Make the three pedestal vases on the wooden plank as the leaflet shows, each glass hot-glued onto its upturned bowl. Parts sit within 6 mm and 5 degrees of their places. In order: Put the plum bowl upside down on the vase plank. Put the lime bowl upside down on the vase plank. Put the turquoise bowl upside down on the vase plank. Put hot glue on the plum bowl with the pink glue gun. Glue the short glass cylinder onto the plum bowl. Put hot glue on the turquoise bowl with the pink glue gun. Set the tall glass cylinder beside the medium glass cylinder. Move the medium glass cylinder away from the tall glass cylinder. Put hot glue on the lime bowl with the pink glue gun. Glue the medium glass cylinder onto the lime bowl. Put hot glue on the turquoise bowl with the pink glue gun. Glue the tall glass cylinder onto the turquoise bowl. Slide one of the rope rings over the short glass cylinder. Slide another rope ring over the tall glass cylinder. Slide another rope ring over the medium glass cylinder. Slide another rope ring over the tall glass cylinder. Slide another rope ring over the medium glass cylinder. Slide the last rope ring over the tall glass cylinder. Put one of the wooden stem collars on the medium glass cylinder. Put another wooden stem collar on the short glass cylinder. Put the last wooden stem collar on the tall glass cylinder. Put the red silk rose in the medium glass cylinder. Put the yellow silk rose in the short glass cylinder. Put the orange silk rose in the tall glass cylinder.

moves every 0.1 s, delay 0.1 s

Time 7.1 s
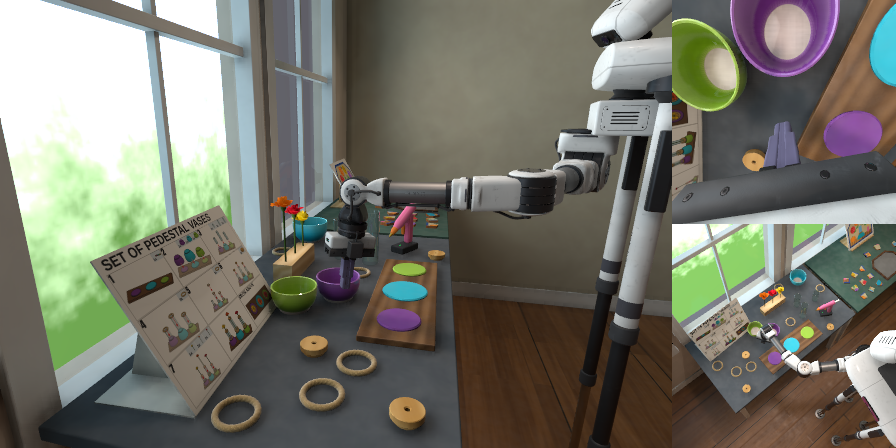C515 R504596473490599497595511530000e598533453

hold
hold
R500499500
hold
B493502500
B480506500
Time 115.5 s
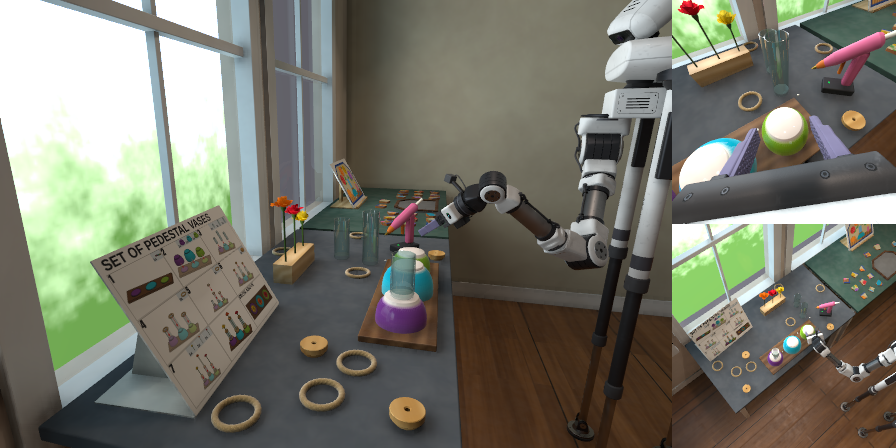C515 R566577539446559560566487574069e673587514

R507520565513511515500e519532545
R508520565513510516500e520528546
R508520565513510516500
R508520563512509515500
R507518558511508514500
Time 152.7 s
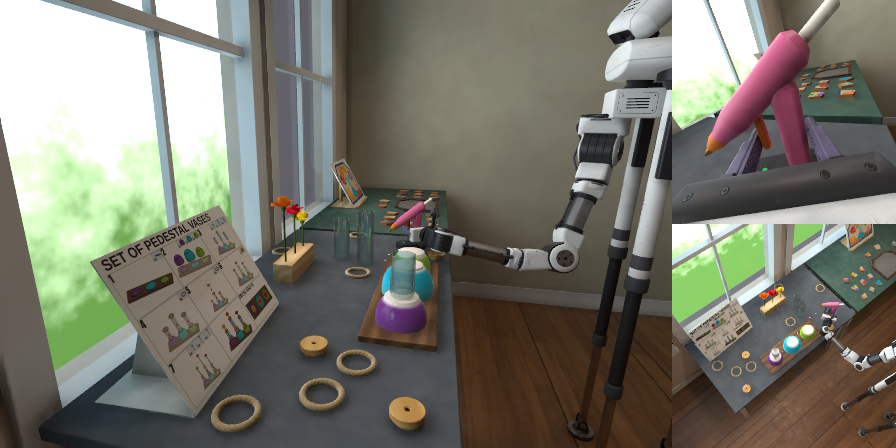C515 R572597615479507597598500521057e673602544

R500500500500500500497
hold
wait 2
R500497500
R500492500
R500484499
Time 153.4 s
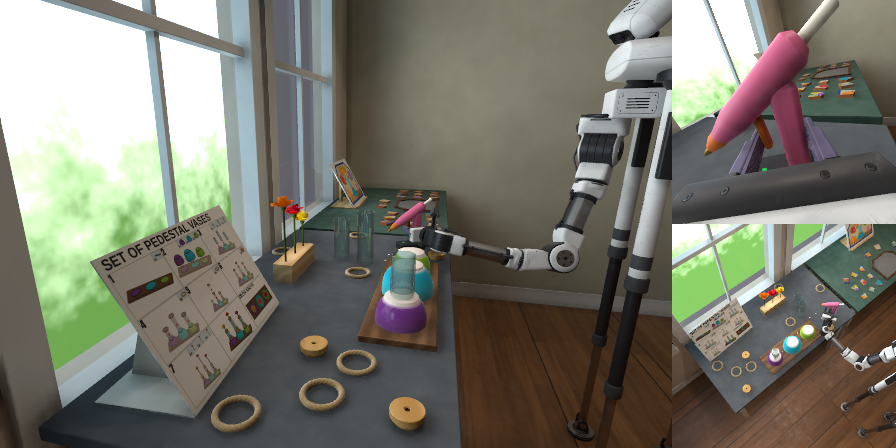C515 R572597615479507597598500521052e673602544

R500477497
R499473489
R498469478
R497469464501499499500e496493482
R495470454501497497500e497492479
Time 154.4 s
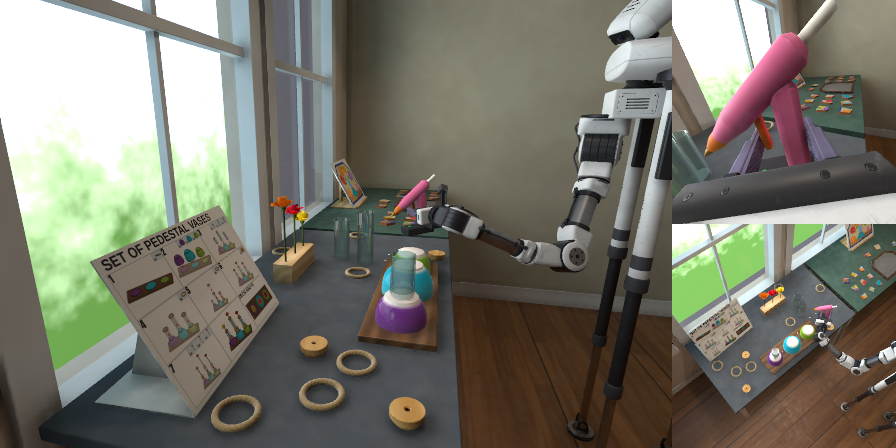C515 R568571583471507595595489529052e671596530

R493492436504493491500
R494495435504493491500
R495497435504492491500e503487478
R496498435504492491500e504486477
R497499436504493492500e502486479
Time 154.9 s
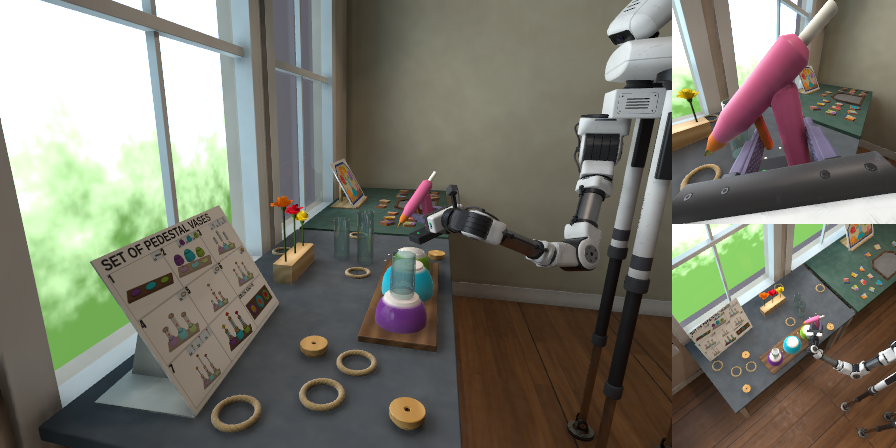C515 R565567550459507591587471541052e672590519

R498500442504493493500e500487482
R499502451504494493500e501488485
R499503465503496495500e500491489
R499503478502497497500e500495493
R499501490
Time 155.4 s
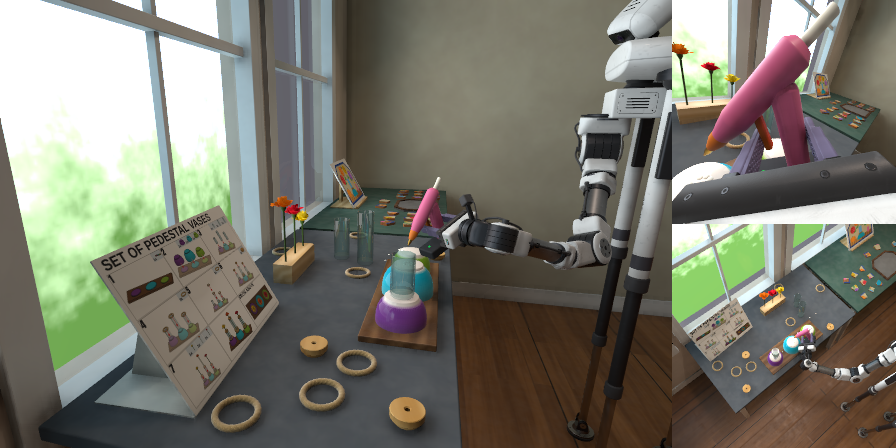C515 R565568522450506587577457547052e672584510

hold
hold
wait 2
R500500500500500500497
R500501500
R500502500
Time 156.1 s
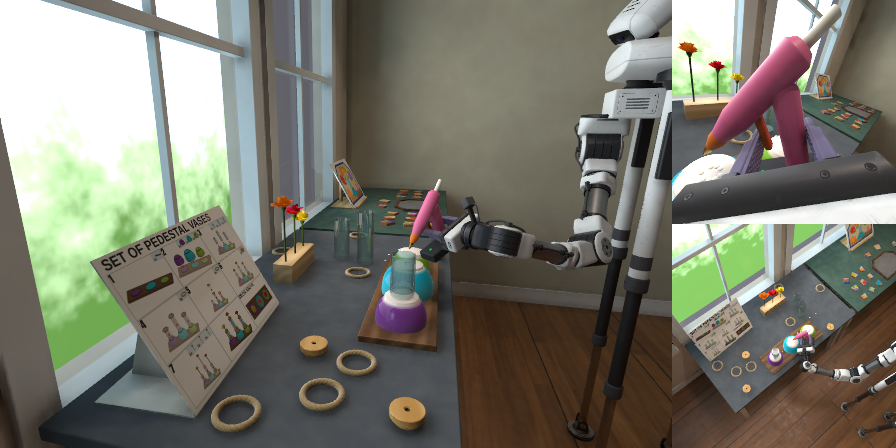C515 R564569519449506586576456548052e672583509

R499502500
R498503500500500500497
R498503500
R498504500500500500497
R498504499
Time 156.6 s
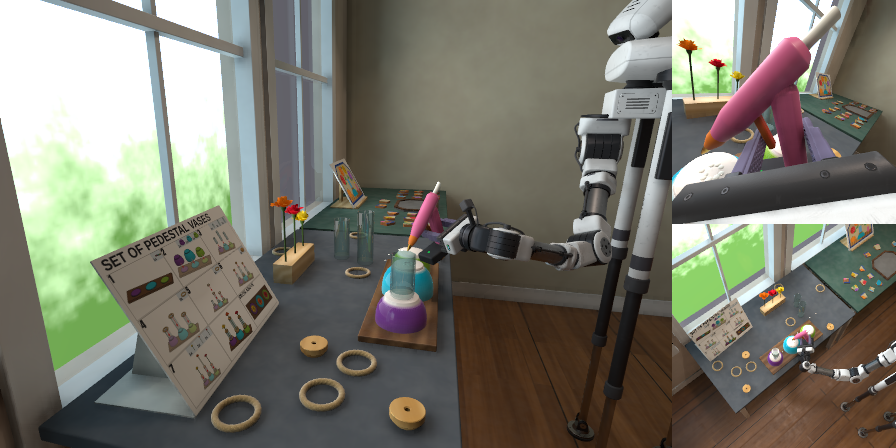C515 R564571519449506586576456548049e672583510

R498504499500500500497
R499503500
R499503500
R498504500
R498504499
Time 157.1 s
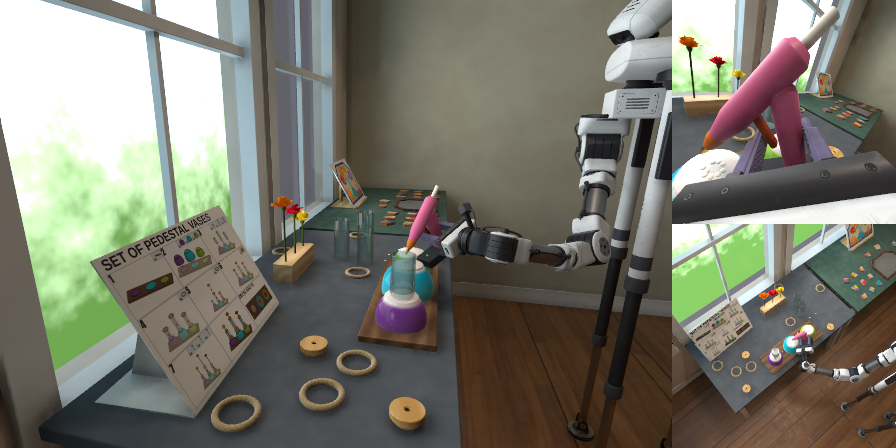C515 R563573519449506586576456548046e671583510

R498504500
R498506499
R497506499
R499504498
R501503498
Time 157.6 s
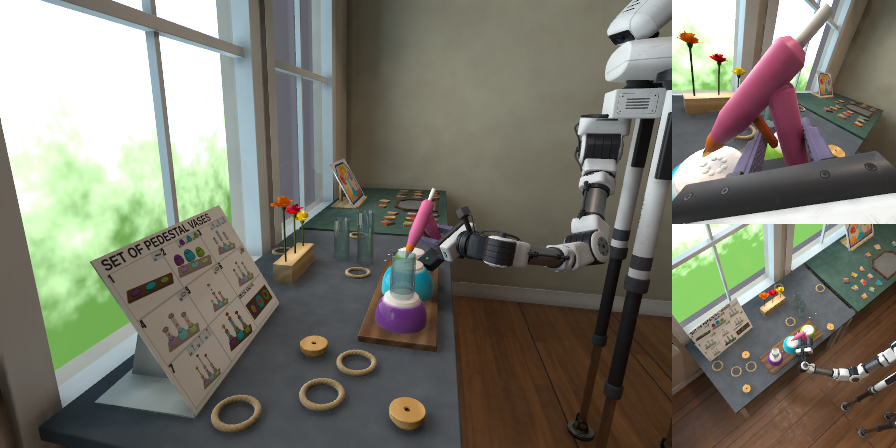C515 R562575519450506586576455548046e671583510

R503503496
R504501495
R506500495
R506499496
R507499498
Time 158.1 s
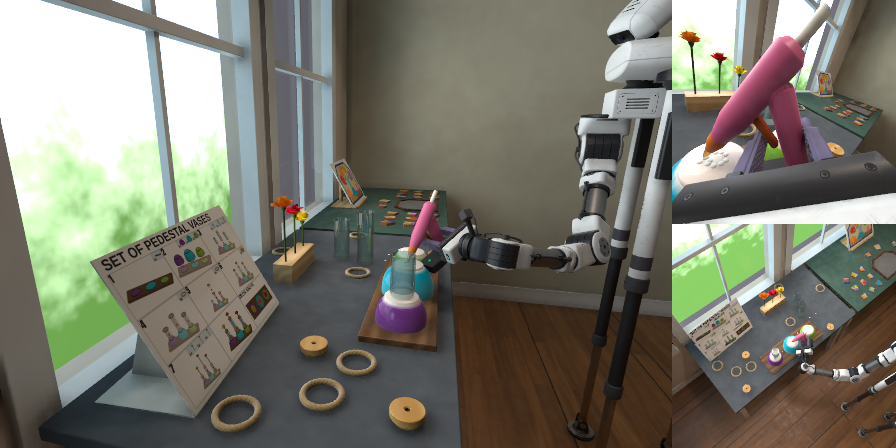C515 R564576517449506586576455548046e672584510

R507499500
R507499501500500501500
R507499502
R507500503
R506500504
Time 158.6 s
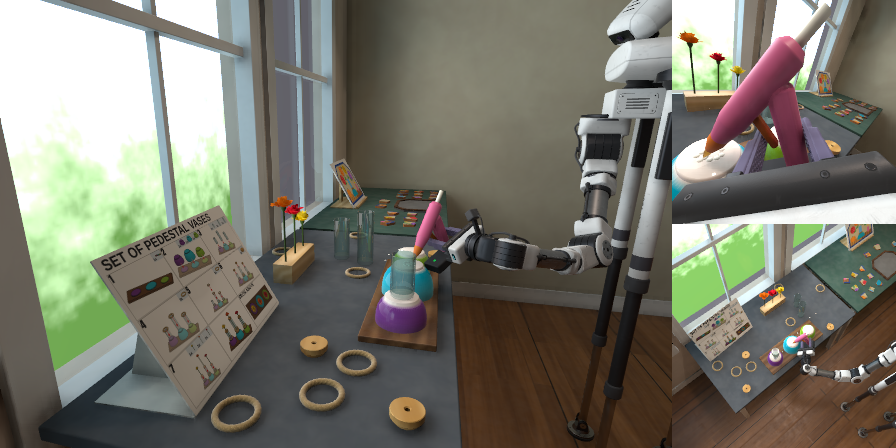C515 R567576517449506586576456548046e674586511

R505499504
R504499505
R504499506
R503499507
R501499507
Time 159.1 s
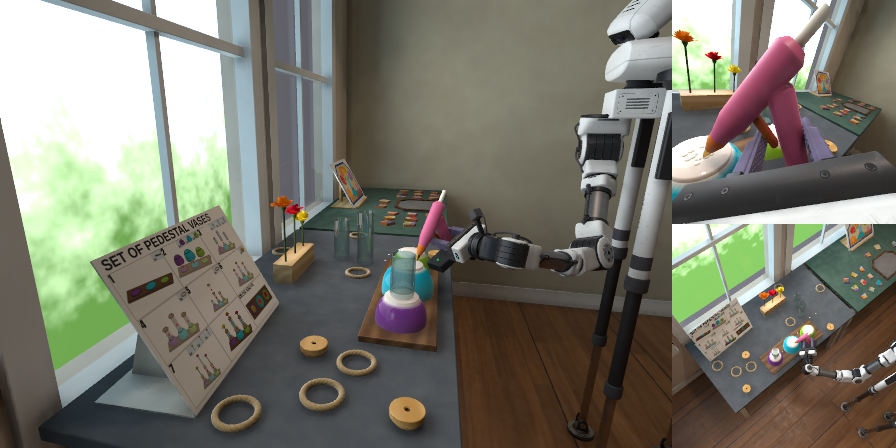C515 R570576520449506586576456548046e677588513

R500500507
R499500507
R498500507
R497499506
R496499506
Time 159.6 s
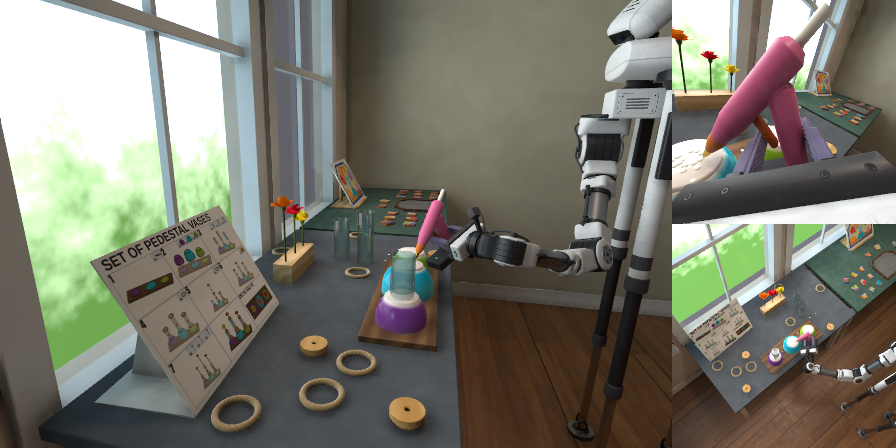C515 R570576523449506586576456548046e677590515

R495499505
R495499504
R494499502
R494499502
R493499501e497495495
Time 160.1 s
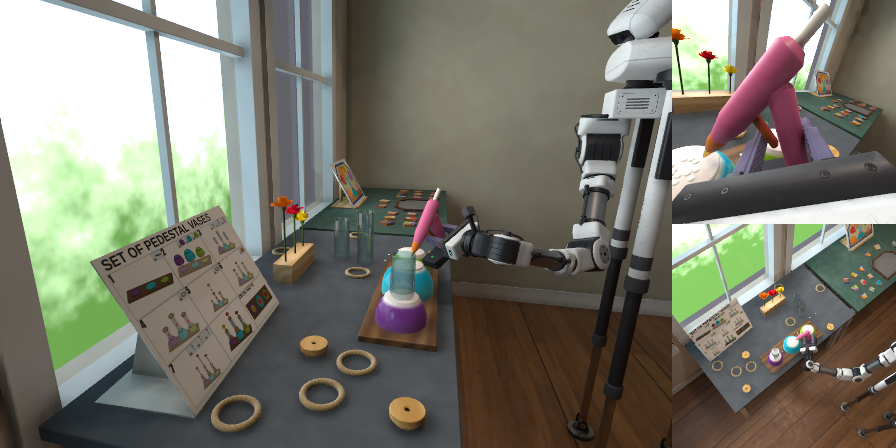C515 R567576526449506586576456548046e676589515

R493499500e497494495
R494499498
R495499499
R496500499
hold
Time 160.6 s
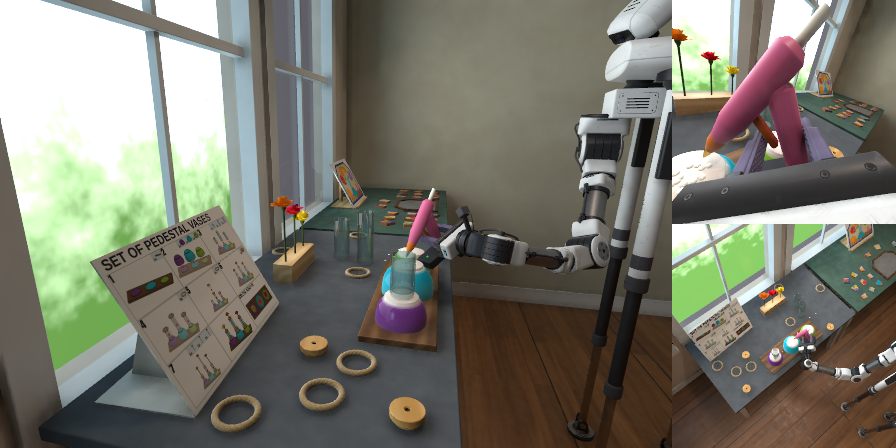C515 R564576526449506586576456548046e674587514

R499499500
R500499500
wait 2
R499500499500500500505
R499500498
R498499497
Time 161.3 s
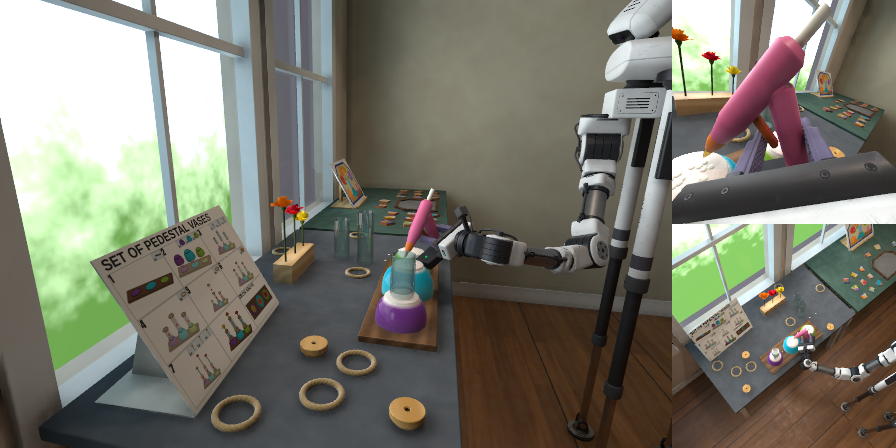C515 R563576525449506586576456548046e673587513

R497498496
R496499495
R496500495
R497500496
hold
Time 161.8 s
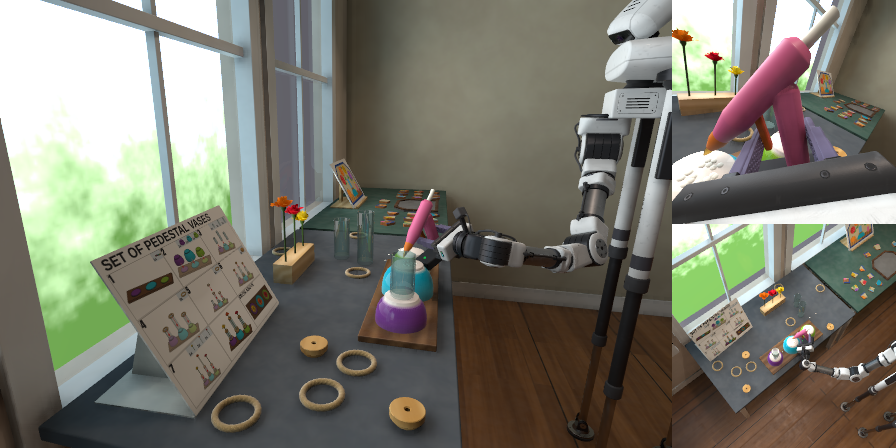C515 R561576523449506586576456548052e671585512

R499499499
R500499499
hold
hold
hold
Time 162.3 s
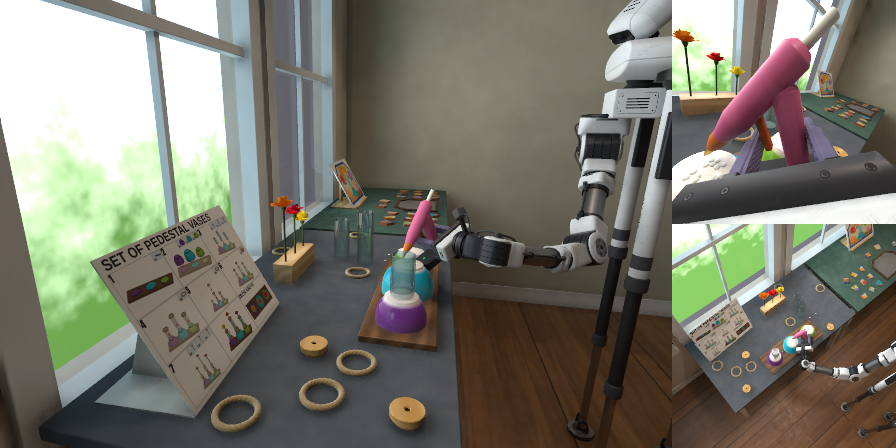C515 R561576522449506586576456548052e671584512

hold
R501497500
R503495500
R507491501
R510487507499501501500
R510482523498503503500
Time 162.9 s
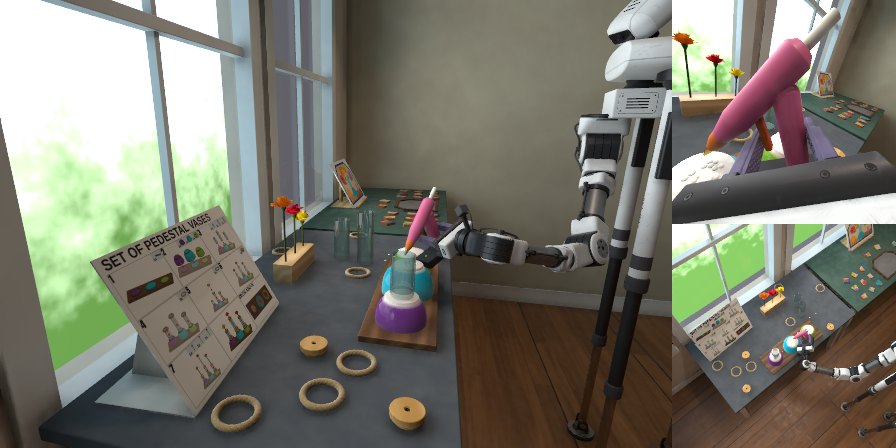C515 R563574523449506586576456548052e672585512

R510480540497505505500
R509484561496507508500e504515517
R508491576496508510500e502517522
R507501585496509510500e501518527
R507509587495509511500e499517530
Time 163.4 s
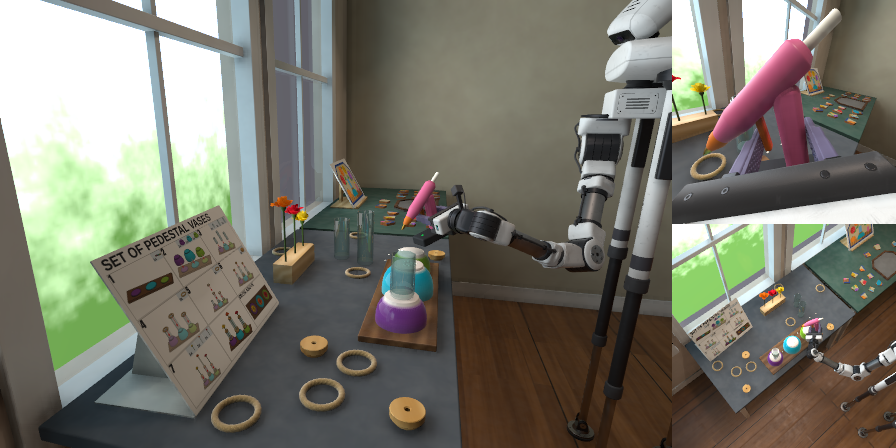C515 R567566551458506590585469542052e674591519

R507516587496509511500e499515531
R507520586496509511500e498513530
R507526582497509511500e497511528
R506532577497509511500
R505538564498508509500
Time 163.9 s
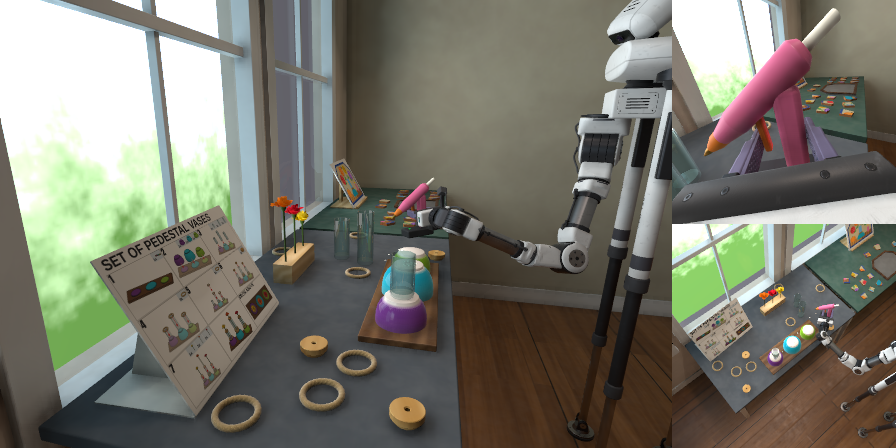C515 R570577596472507596595490529053e673599534

R504540550498506507500
R502537530499503504500
R501531515499501502500
R500521504
R500513500
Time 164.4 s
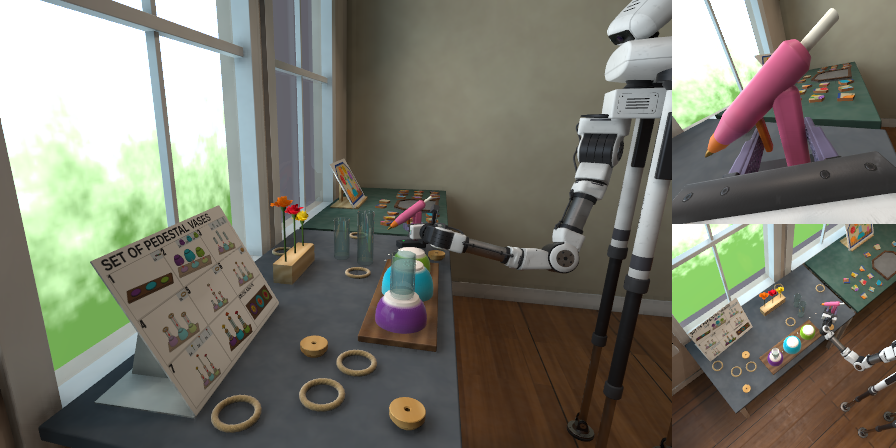C515 R572595615479507597598500521053e673602543

R500509499500500500500
R500508500
hold
hold
hold
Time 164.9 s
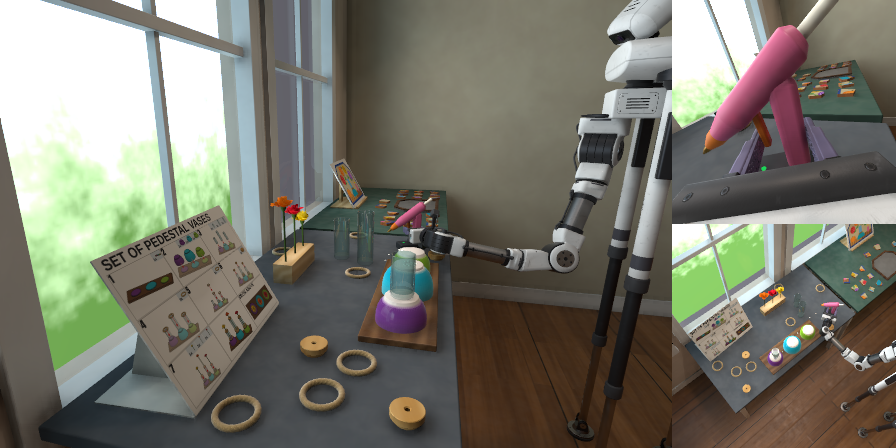C515 R572598615478507597598500522052e673602544

R500502500500500500517
hold
hold
hold
hold
hold
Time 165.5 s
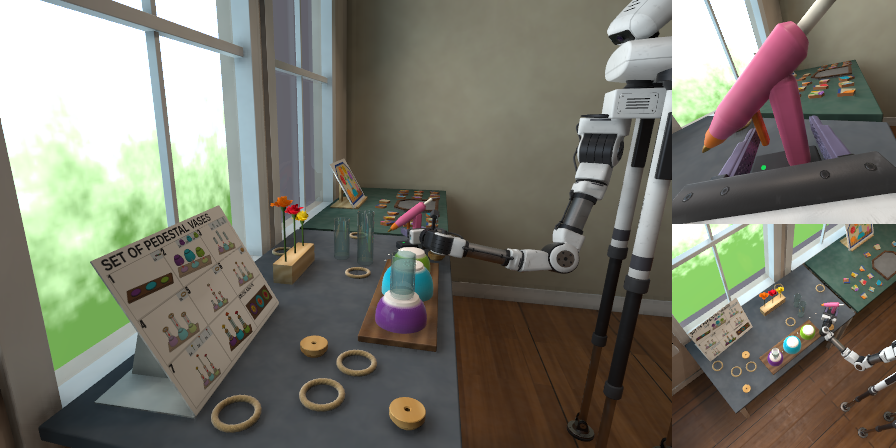C515 R572598615478507597598500522069e673602545

R500500499
R501499494
R502498487
R502494476498500499500e503498490
R499488467496499498500e501495484
R492477459491497495500e492489475
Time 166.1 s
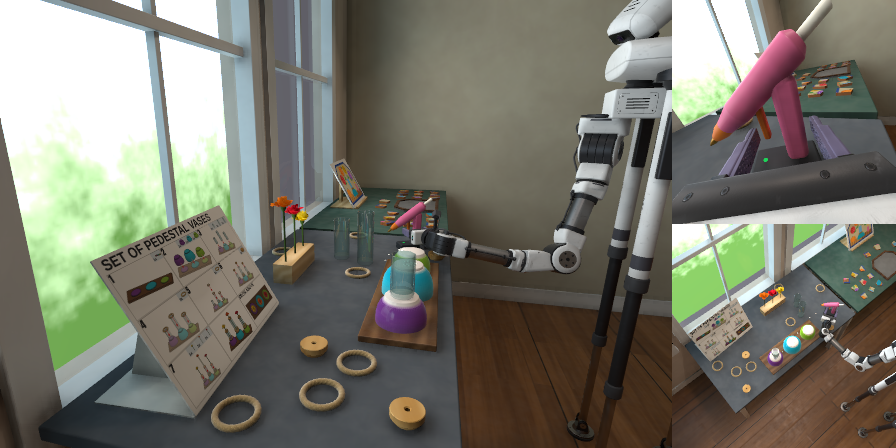C515 R572597610478508597598500522069e674602543

R483466456486495492500e480480466
R473454456480493489500
R465448457476491487500
R458450457473489486500
R453457458471487486500e444423464
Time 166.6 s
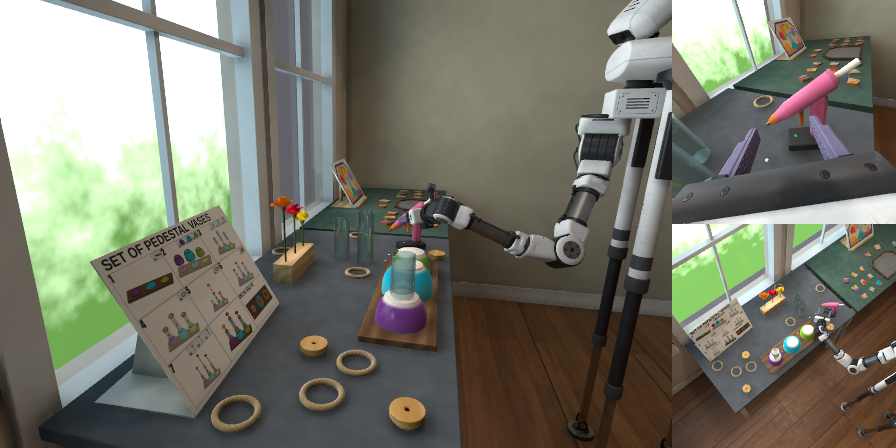C515 R562579587473538588594492533069e662588524

R445468464471485486500e443417481
R439476472471484487500e443416502
R441481487473485489500e446422523
R448484499477487491500e454431537
R463488506483490494500
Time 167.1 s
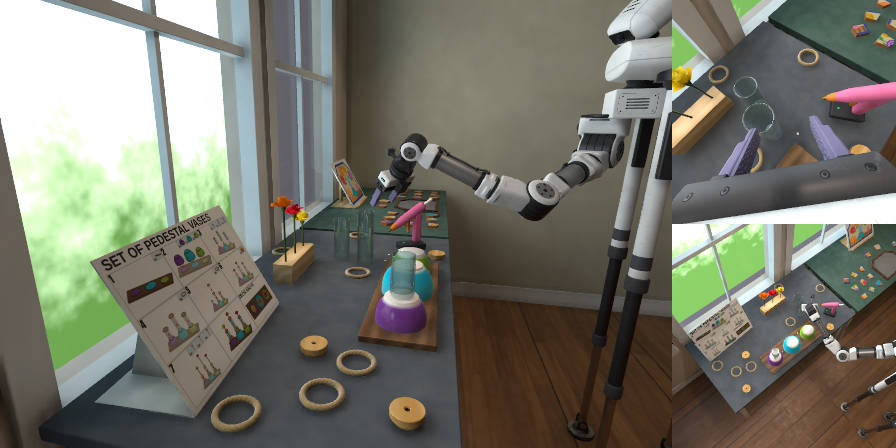C515 R534563570470582550581493559069e633547519

R477492507489494497500
R489498505495497499500
R496501502
hold
hold
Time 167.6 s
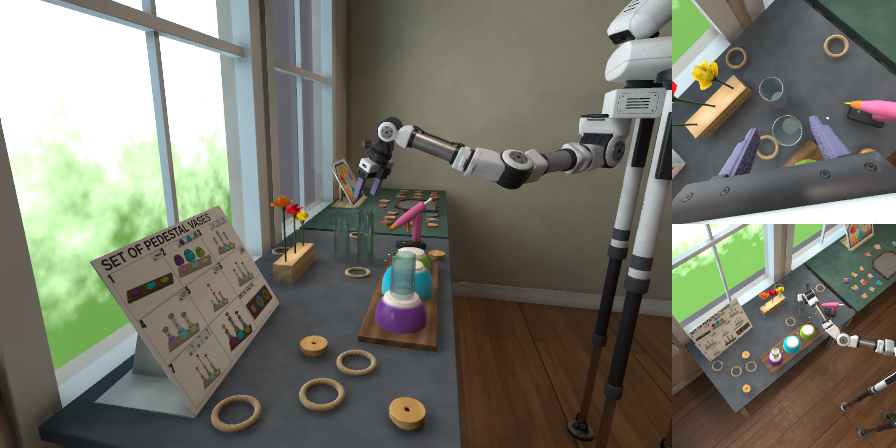C515 R522559572472591532574499567069e622531531

hold
hold
R501501500
hold
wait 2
R500504500500500500516
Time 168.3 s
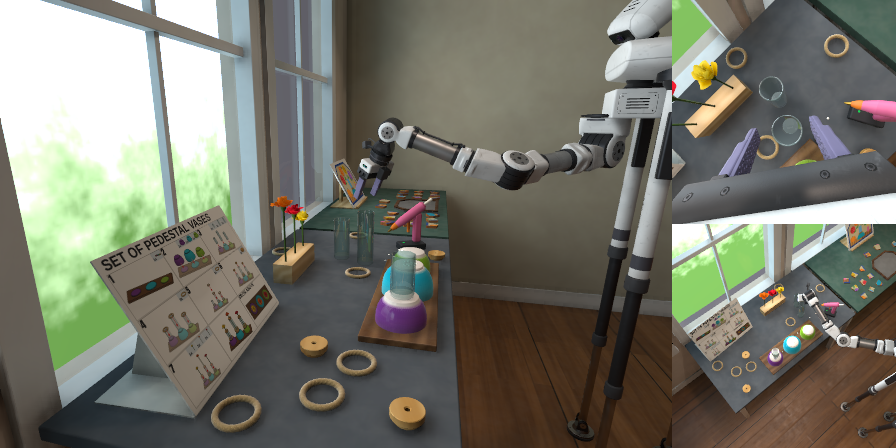C515 R523559572472591532574500567069e623532531

R500508500
R499516500
R499522500
R499529500
R500531500
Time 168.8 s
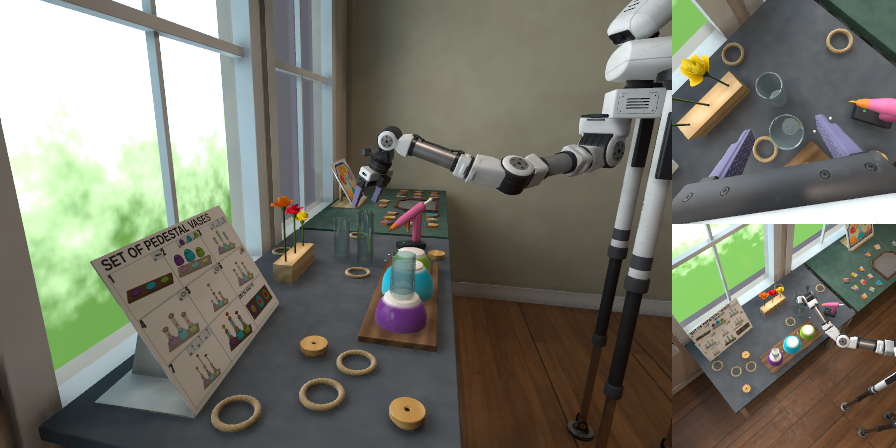C515 R522566572472591532574500567085e623535531

R500530500e504514498
R500526500
R500518500
R500512500
hold
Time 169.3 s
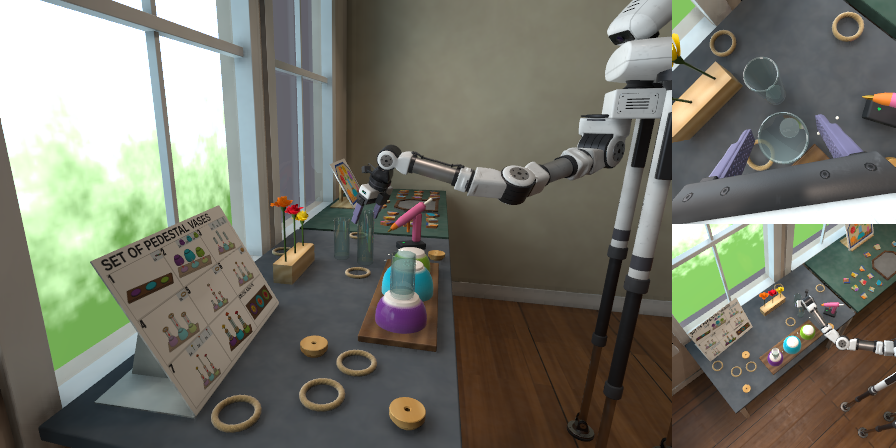C515 R523580572472591532574499567085e625542531

hold
hold
R500500501
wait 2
R500499501
hold
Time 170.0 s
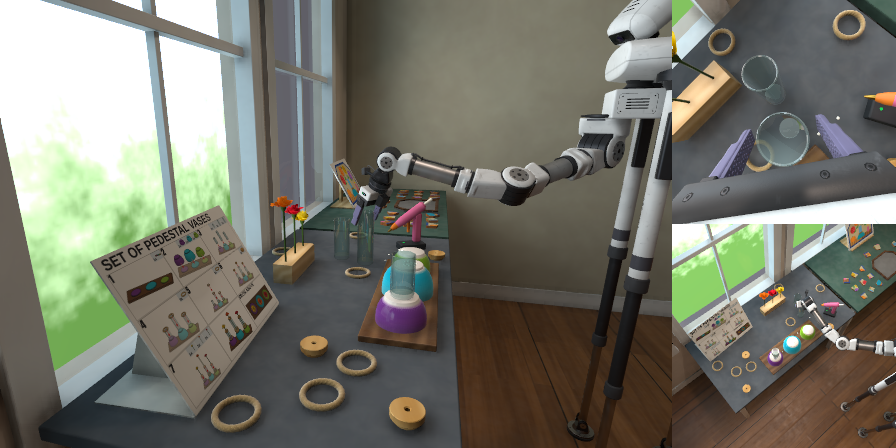C515 R523580573472591532574500567085e625543531

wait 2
R500500499500500500460
R500500500500500500460
R500500500500500500460
hold
R500500500500500500460
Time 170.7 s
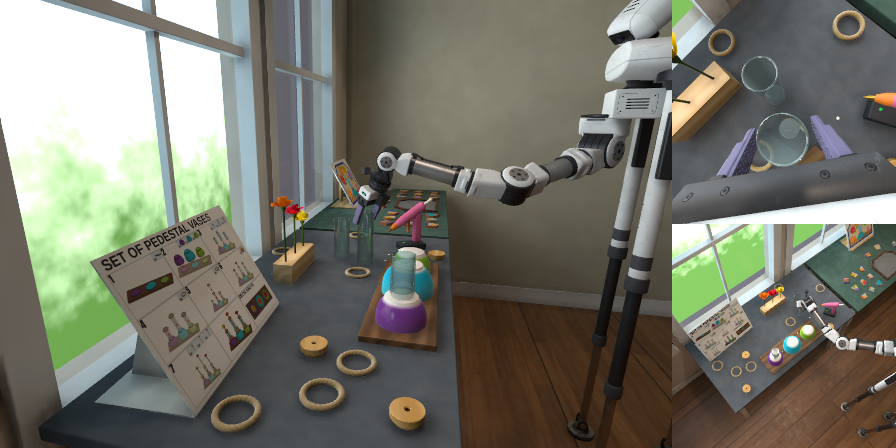C515 R523580573472591532574500567065e625543531

R500500500500500500460
R500500500500500500490
R500500500500500500490
R500497500500500500490
R500492500
R501482496
R504471489
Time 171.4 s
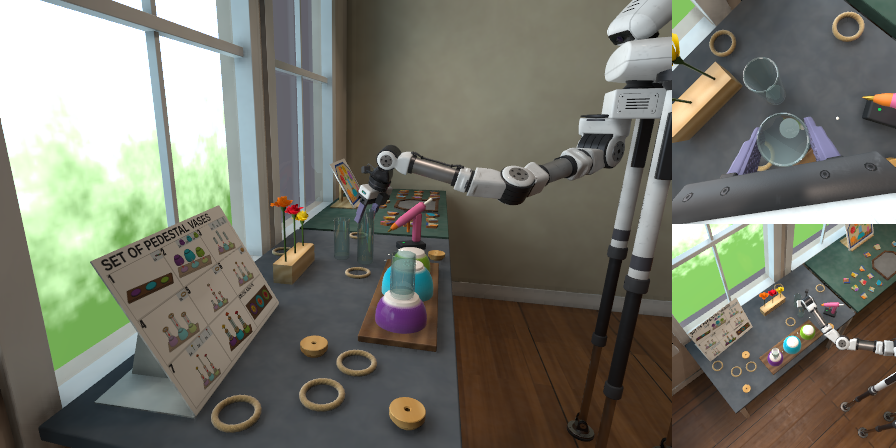C515 R523578573472591532574499567055e625542531

R509461476500498500500e505486482
R515456462500496500500e511485471
R520456448500495500500e516486464
R523461439500494500500e522490461
R526468433500493500500e524493461
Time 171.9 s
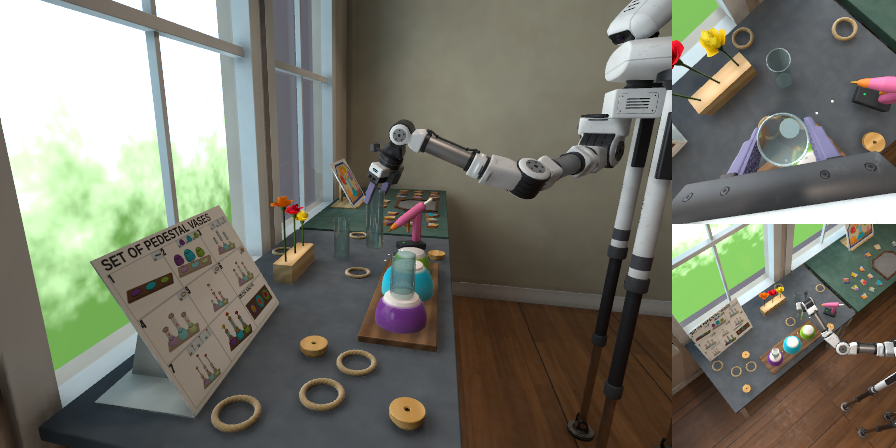C515 R529558555470591530570500571055e629536520

R528475431500493500500e528497462
R530480429500493500500e530499464
R532485428500492500500e532500465
R531489431500492500500e532501469
R529494438500493500500e528502475
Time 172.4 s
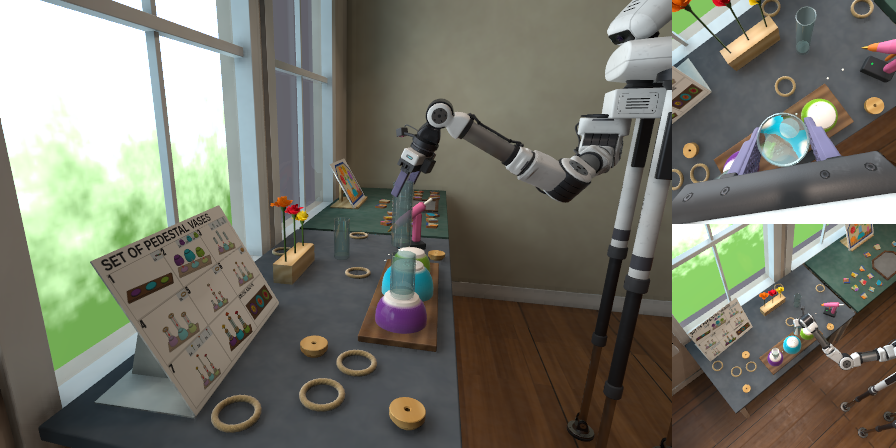C515 R545547519466591525559500580055e644534501

R523498453500495500500e522502482
R515501469500497500500
R508502483
hold
hold
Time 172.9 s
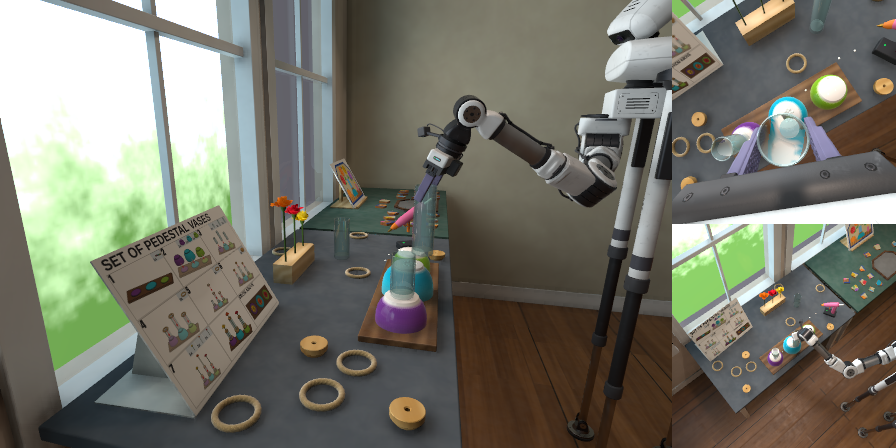C515 R554547501464590523554500584055e654536492

hold
hold
hold
R500498499
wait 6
R497501502
R493503504
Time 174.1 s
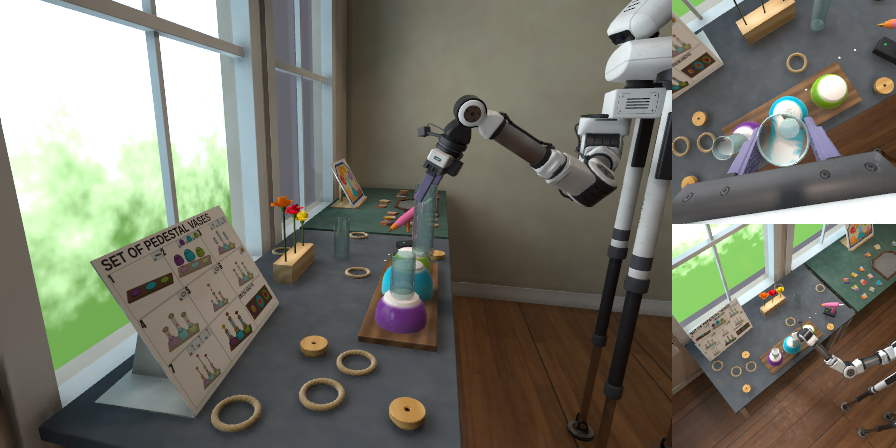C515 R553547500464591523554500584055e654535492

R487507508
R484510510
R486512509500499500500
R489512507
R495510503
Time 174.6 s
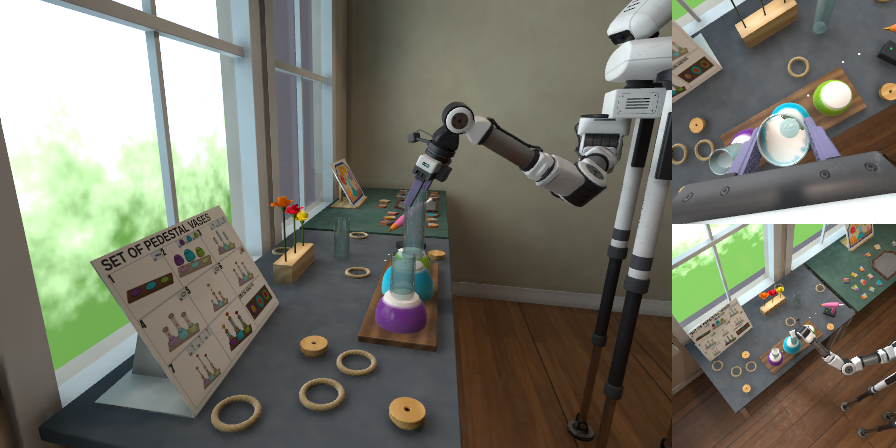C515 R547551504464591523554500584055e650536496

R498507501
R500503500
R500501500
hold
hold
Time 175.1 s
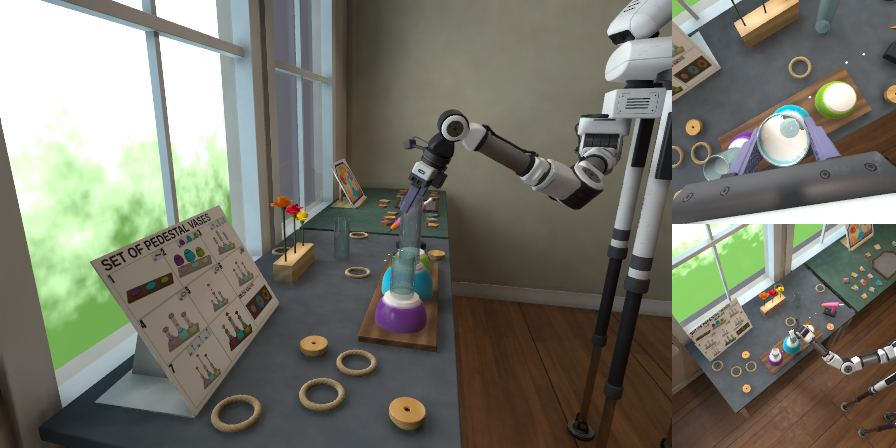C515 R546555505464591523554500584055e649538497

R501499500
hold
hold
hold
R500500500
hold
R500500500
hold
hold
R500500500
hold
R500501500
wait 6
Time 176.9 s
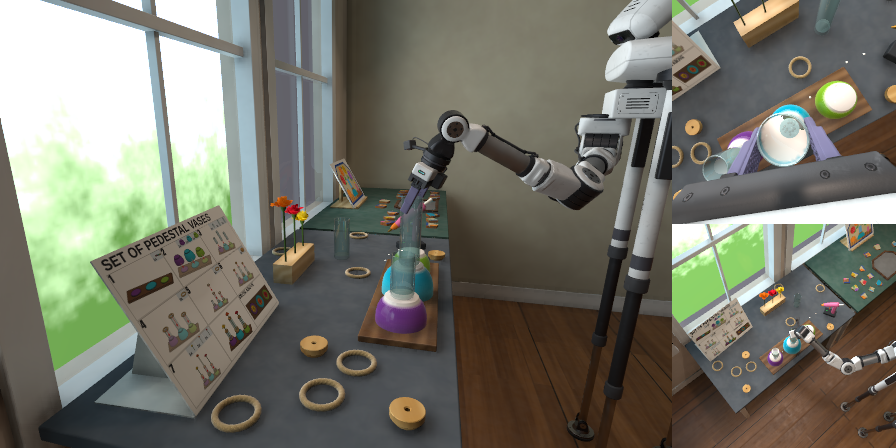C515 R546555505464591523554500584055e649538497

hold
hold
hold
hold
hold
hold
hold
hold
hold
R500501500
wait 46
R499500500
R499498500
R500496501e499496499
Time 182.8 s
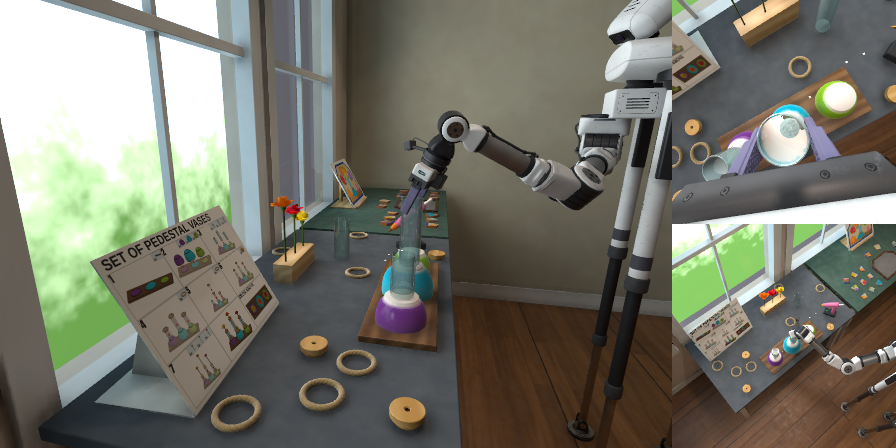C515 R546555505464591523554500584055e649538497

R500495501e499494498
R499494500
R499495500
R498496500
hold
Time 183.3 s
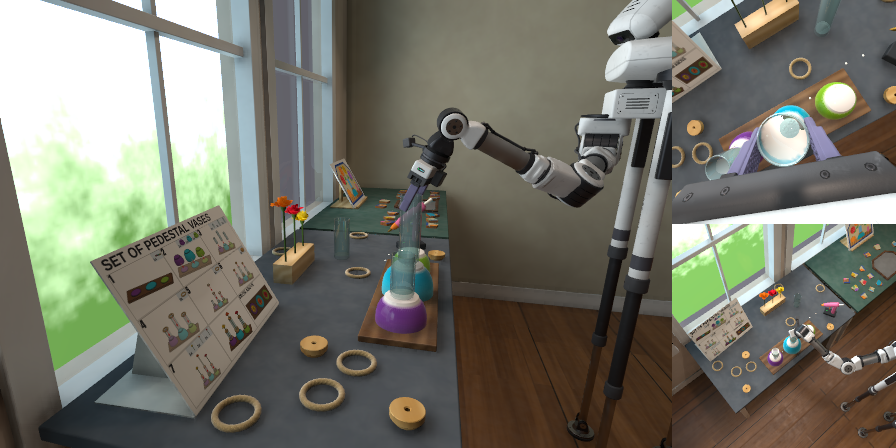C515 R545554505464591523554500584055e649537497

R499498500
hold
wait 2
R501496500500500500507
R500492501
R498486505500501500500
